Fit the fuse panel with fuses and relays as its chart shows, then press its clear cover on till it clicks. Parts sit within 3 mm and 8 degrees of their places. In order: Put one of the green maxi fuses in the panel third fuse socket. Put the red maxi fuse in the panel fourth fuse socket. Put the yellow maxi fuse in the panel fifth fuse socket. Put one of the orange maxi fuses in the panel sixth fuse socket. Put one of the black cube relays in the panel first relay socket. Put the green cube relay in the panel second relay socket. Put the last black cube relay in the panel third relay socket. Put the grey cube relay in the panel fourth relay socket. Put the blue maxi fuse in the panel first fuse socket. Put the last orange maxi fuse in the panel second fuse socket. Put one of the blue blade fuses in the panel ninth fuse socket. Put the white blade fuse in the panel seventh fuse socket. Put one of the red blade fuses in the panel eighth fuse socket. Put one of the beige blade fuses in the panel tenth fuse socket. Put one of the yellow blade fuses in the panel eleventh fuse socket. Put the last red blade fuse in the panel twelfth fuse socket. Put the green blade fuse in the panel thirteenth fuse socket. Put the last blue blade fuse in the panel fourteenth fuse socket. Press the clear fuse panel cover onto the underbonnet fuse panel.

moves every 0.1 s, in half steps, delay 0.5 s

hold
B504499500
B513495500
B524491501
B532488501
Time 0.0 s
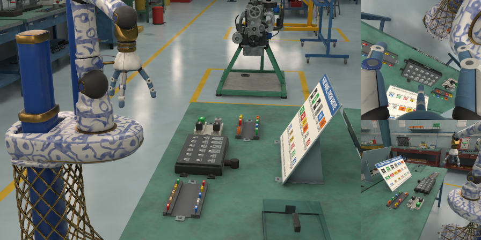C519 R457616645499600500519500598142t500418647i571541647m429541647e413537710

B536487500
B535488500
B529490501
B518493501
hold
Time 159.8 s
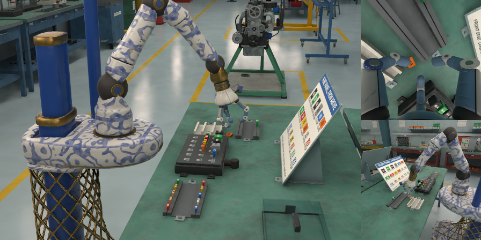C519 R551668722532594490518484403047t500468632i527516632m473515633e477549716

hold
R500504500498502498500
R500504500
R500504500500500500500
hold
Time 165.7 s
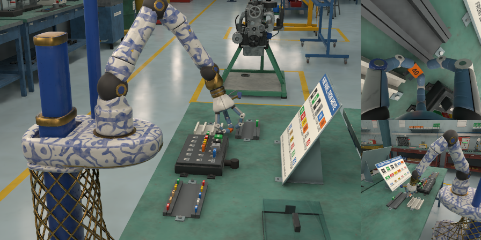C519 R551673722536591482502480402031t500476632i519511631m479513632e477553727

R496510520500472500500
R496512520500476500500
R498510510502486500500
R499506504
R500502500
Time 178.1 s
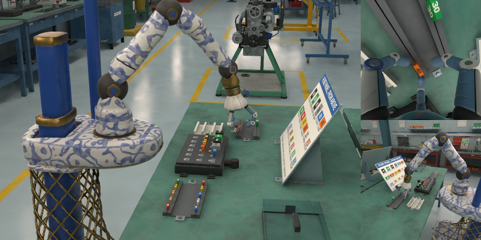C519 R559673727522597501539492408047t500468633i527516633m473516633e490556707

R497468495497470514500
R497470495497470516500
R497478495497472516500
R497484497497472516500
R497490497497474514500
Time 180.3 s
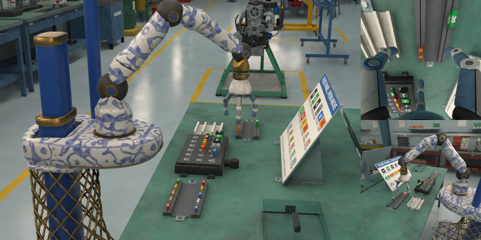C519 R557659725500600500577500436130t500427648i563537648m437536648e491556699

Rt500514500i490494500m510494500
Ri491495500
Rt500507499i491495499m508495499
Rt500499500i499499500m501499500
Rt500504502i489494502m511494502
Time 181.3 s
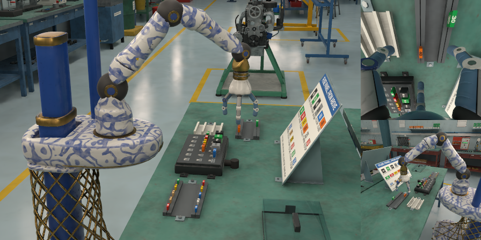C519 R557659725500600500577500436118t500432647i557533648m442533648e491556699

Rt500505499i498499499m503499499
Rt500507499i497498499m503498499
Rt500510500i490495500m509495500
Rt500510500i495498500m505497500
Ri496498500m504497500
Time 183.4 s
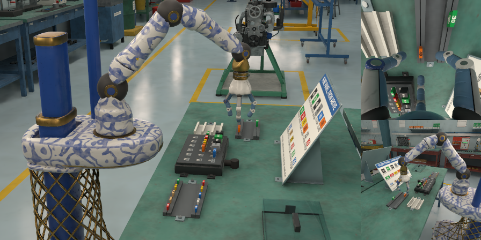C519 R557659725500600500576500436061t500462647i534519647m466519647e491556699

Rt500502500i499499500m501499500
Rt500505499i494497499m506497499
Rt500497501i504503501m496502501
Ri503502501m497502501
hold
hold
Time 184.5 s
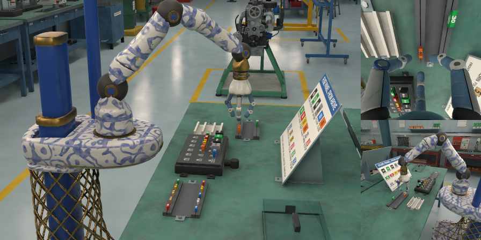C519 R557659725500600500576500436045t500470646i526515646m474515646e491556699

R500514500t500503501i498499501m502499501e507506495
R500510500t500505500i496498500m503498500e505504495
Rt500503499i497498499e503502497
Rt500509497i489494496m511494496
Rt500501500i499499500m501499500
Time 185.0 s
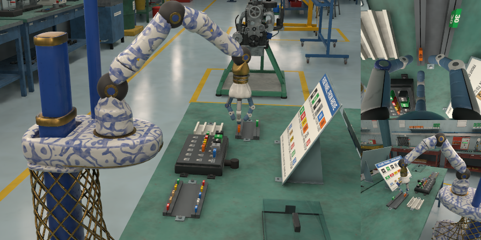C519 R557663725500600500576500436038t500473646i523513646m476514646e493558700

Rt500505498i493496497m507496497
Rt500499502i502501502m498501502
Rt500502499i498499499m503499499
Rt500509496i489494494m511494494
Rt500501501i500500502m501500502
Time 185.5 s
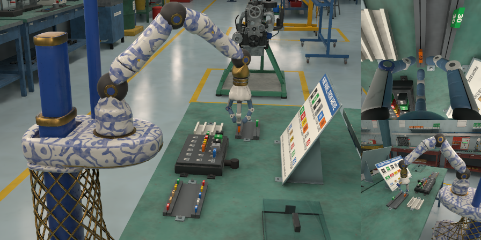C519 R557665725500600500577500436021t500481645i515509645m484509645e494558699

Rt500501500i499499500m501499500
Rt500496503i506503504m494503504
R500502500m497502502
hold
hold
hold
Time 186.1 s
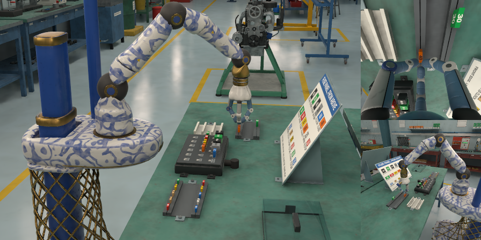C519 R557664725500600500577500436011t500485645i511506644m489507644e494558699

R500510502500498500500
R500522502500496500500
R500528500
R500526500
R500516500
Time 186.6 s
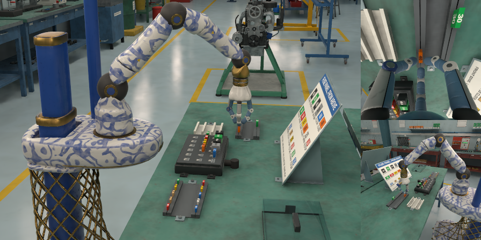C519 R557665725500600500577500436019t500482647i515508646m485509647e494558699

R500508498t500502500i499499500m501499500
Rt500504499i496498498m505497498
R499500496t500502500i499499500m501499500
Rt500503499i496498498m504497498
Rt500501501i500500501m500500501
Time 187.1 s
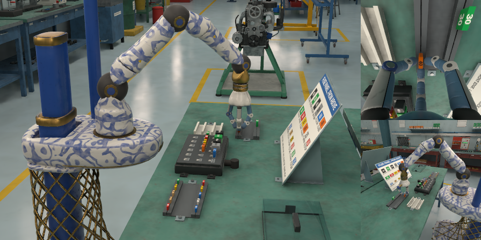C519 R557671726500600500578500437019t500482647i515508646m485509647e496561700

Rt500503501i497499501m503498501
Rm502499501
Rt500505497i495497497m506497497
Rt500508495i490494493m510494493
Ri491494494
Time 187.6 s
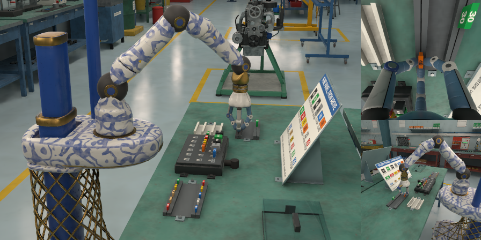C519 R557671725500600500578500437011t500486646i512507645m489507646e496561699

R500492500t500508496i490494494m509494494
R500482498t500510495i488493493m511494493
R498468491
R492460480i487492492m512493493
R483458455t500510495
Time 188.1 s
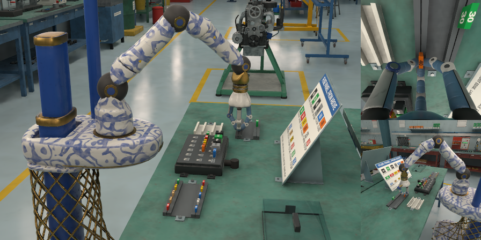C519 R557671725500600500578500437006t500488646i510506645m491505645e496561699

R474462433
R468468415t500511494
R467474409
R466478406
R466480404
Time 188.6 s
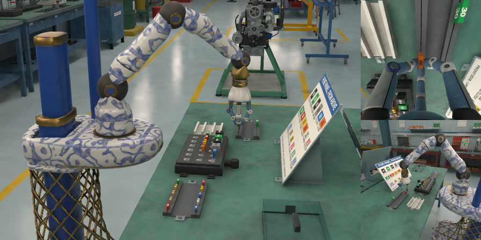C519 R555663720500600500578500437006t500489646i510506645m491505645e491556696

R466480404498502500500
R467482402
R464484404i487491491
R464486404
R466488404
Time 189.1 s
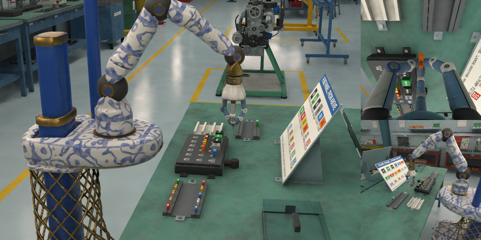C519 R546656696500600501578500437006t500489646i510506645m491505645e479548688

R465490402
R465492402
R465496402498502502500
R466502404
R467510411
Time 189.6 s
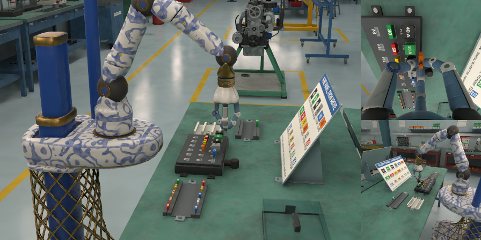C519 R537652670501600501577500436006t500489646i510506645m491505645e470545682

R473522428e500510463
R483534449
R492534474
R496528491
R498516500
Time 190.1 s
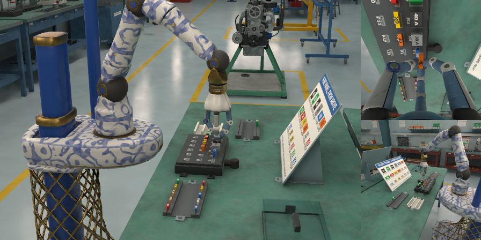C519 R528652645500600500577500436006t500489646i510506645m491505645e467545675

R500510500i488490492
hold
R500502500
hold
hold
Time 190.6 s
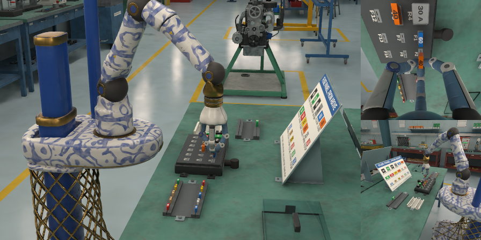C519 R525659638500600500577500436006t500489646i510506645m491505645e469547669

hold
R498506498
R499512494
R499514494
R499512496
R498510498
R500508500
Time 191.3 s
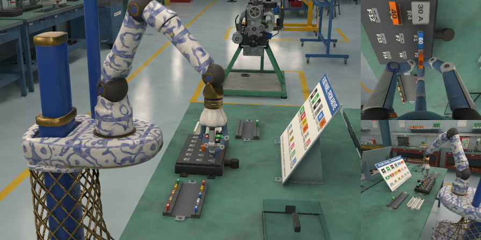C519 R525661637500600500577500436006t500489646i510506645m491505645e469548668

R500506500
hold
hold
R500510502t500517490i480486485m519489487
R499516504t500523485i474482477m525485479
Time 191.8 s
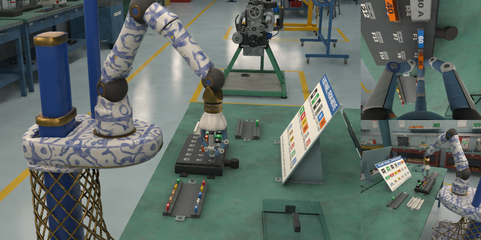C519 R525663636500600500577500436006t500489646i510506645m491505645e471549667

R500520502i473482477m525485479
R502522502
R502522502
hold
Ri473484478m526485478
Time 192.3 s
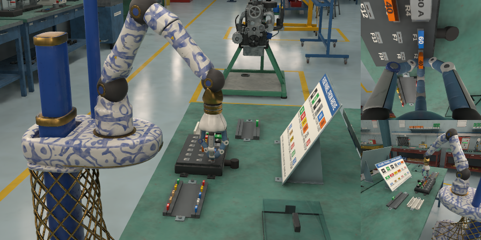C519 R525665636500600500577500436004t500490645i509506644m492505645e471549667

hold
R500510502t500517490i479487485m520488485
R500506502t500506497i492495496m507495496
R502500502t500499500i500499500m499500500
R502498502t500499500i501500500m499500500
R500496502t500498500i501500500m499500500
R500486502
R500472498m500500499
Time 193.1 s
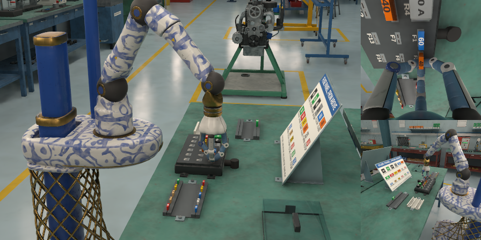C519 R525666636500600500577500436004t500490645i509506644m492505644e472550666

R496460481i500499499
R491460459m499501499
R484472427t500498501i502501501m497502501
R477486403i502501502m497502502
R473500391t500501500i500499500m501499500
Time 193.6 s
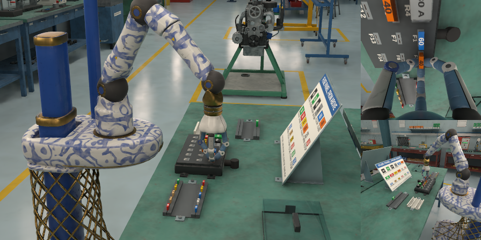C519 R525664637500600500577500436010t500487645i511508645m489506645e470549667

R473506390t500499501i501500501m499500501
R473508390t500502499i497498499m502499499
R473510390t500498501i501501501m499501501
R473512390m499501501
R475514392
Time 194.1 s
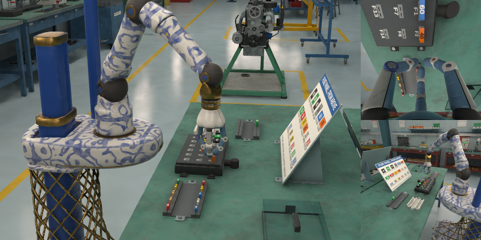C519 R521657619500600500577500436013t500485646i513508646m487508645e468551660

R475518392
R474520396
R479522411
R484524433
R491524459
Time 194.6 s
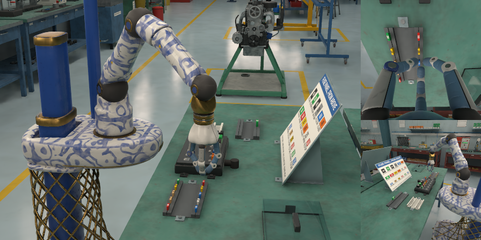C519 R514659590500600501577501436014t500485646i513507646m487508646e469562644

R496522481
R499516494
R500510498
R500506500
hold
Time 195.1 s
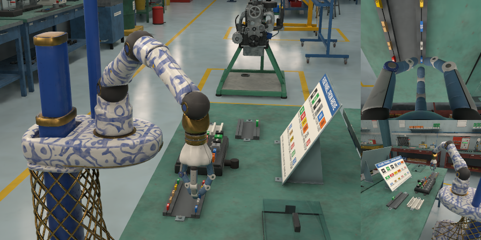C519 R508665567500600501577501436015t500484647i513508646m487508646e469576632

hold
hold
hold
R504508501500502500500
R506518501500504500500
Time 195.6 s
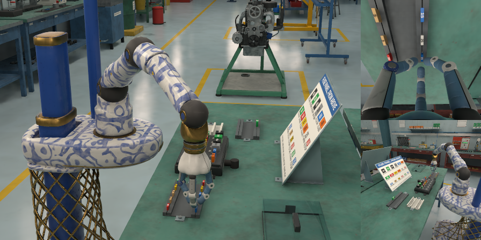C519 R508668565500600500577500436015t500484647i513508646m487508646e470577631

R504522501
R502518500
R500512500
R500506500t500502500i498499500m501499500
R498502498t500504498i496498498m503498498
Rt500502500i499499500m501499500
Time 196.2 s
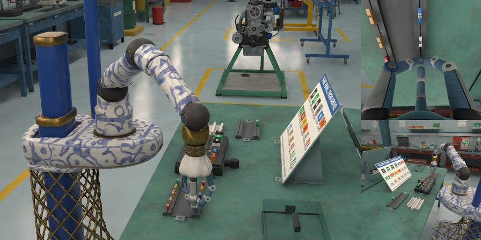C519 R509671566500600500575500434015t500484647i513508646m487508646e471579630

R498500498t500504501i497498501m503498501
Rt500503501
Rt500502499i498499499m502499499
Rt500501500i498499500m501499500
R500496500t500501500m501499500
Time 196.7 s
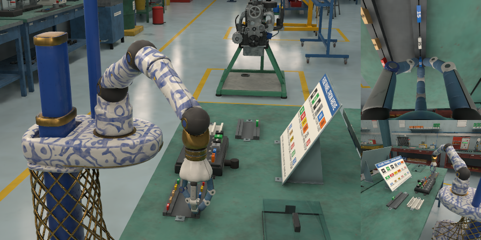C519 R509673565500600500576500434009t500487646i511506646m489507645e471580630

R500488500t500501500i498499499m501499500
R500476508t500505497i494496496m505497497
R501464521
R503460544t500503498i497497498m503498498
R503464570e484436544
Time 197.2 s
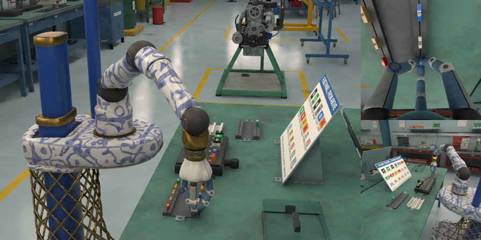C519 R509673565500600500575500434006t500489647i510506647m490505647e471580630

R504472593t500504498i495497497m505498498
R505478606t500506497i493496495m506497496
R506484612t500507497i491495495m508496496
R504486612
R504488612t500508496i490493494m509495495
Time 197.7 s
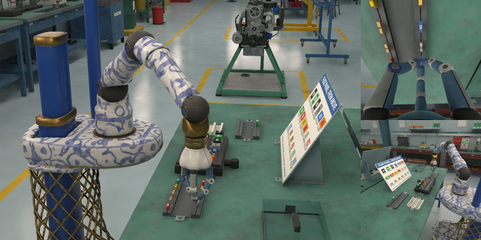C519 R509665574500600500575500434004t500490646i509505646m491505646e469569637

R506492612
R505494614t500507497i492494495m508496496
R503494613t500506497m507496496
R504494612i493494496
R506496612502498500500i493495496m506497497
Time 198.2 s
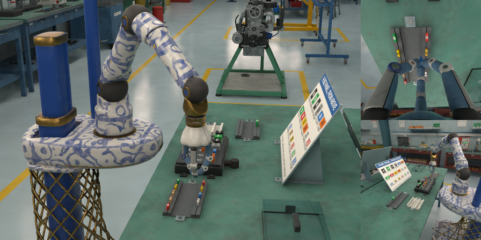C519 R510660603500600499575499434003t500491646i508505646m492504646e465553654

R506496612t500505497i494495496m505497497
R504496612
R504496612m504498497
R504498612t500506497i493495496m506497497
R505498614t500508496i491494495m508496496
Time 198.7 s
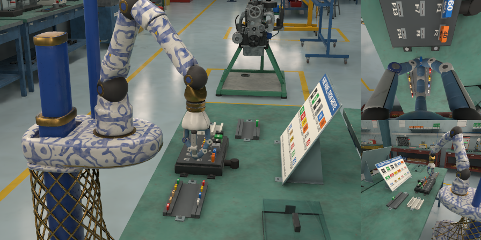C519 R511659633500600499576499435003t500491646i508505646m492504646e462544671

R506498612t500509496i490493494m509495495
R506500612504500501500
R504502612t500508496
R504504601t500507496i491493494m508496495
R504506585i492494495m507496496
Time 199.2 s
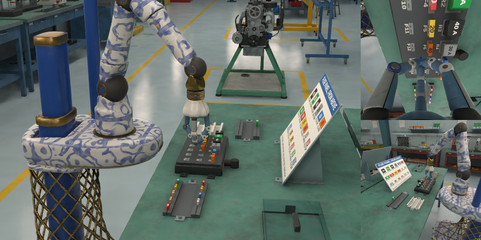C519 R512659663500600499576499435003t500490646i508505646m492504646e457540684

R504510562t500506497m506497497
R502514537502498500500
R500514516t500507496m506496496
R501510506
R502506500
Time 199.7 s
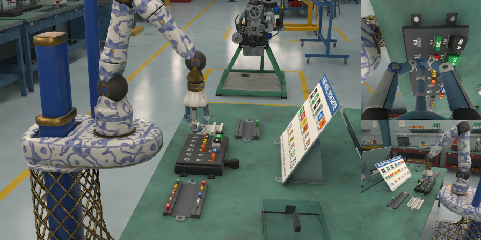C519 R513659689500600499576499435003t500491646i508505646m492504645e456539691

Ri492493494m507496496
Rt500509495i490492493m509495495
R500500500
Rt500510495i489492493m510495494
hold
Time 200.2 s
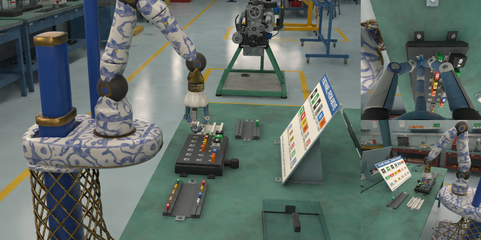C519 R513662695500600500577500436003t500491646i508505646m492504645e459540691

hold
R500506498
R500512498
R499514496
R499512496
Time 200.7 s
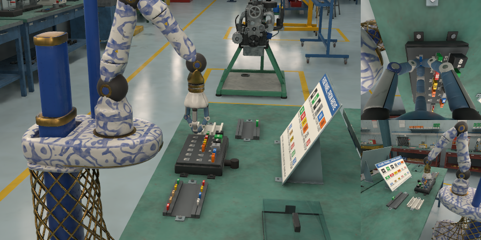C519 R513662695500600500577500436002t500491646i508505646m492504645e459540691

R498510498
R500508500m509495495
hold
hold
R502510502t500512494i486489491m512493493
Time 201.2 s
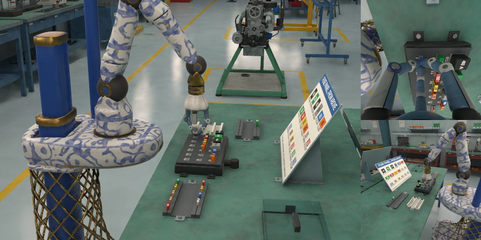C519 R513665694500600500577500436002t500491646i508505646m492504645e461540690

R501518504t500519488i477484482m521487484
R501522504t500523484i473482476m526484478e519508488
R501526504t500522485i472483476m528484476
R501526504
hold
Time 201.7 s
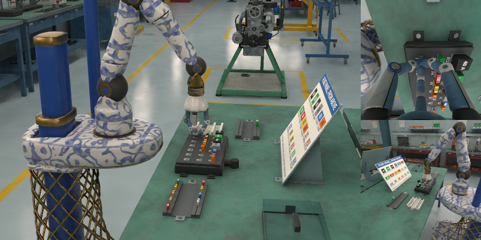C519 R513666694500600500577500436002t500491645i508505645m492505645e462541690

hold
R501510504t500516490i479485484m521487484
R501502504t500506498i492495496m508495496
R501498504t500499500i500500501m500500501
R501496504i501501499m500500499
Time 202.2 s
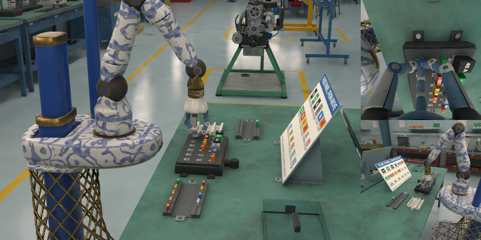C519 R513667694500600500577500436000t500493644i506506644m493505644e463541689

R501488504t500499499m499500499
R500476500i500500499m500500499
R501466478
R499466451t500499500i502500500
R499476422t500497501i503500501m498501500
